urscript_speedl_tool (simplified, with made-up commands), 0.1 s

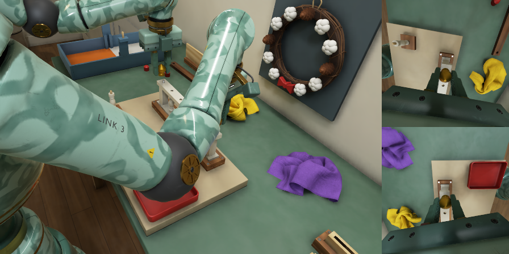R 81 397 508, -1 100 0, -72 -1 -70, 25. L -67 396 747, 0 100 0, 89 0 47, 26. Base. Camera 561, 3 63 77, 100 -5 0

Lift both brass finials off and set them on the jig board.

right: speedl(in_tool([0.053, 0.006, 0.002, 0.01, -0.02, 2.00]), a=5)
right: rq_move(221)
left: speedl(in_tool([0.059, -0.028, 0.005, 0.00, -0.04, 1.83]), a=5)
left: rq_move(222)
set_base([0.000, 0.000, 0.00])
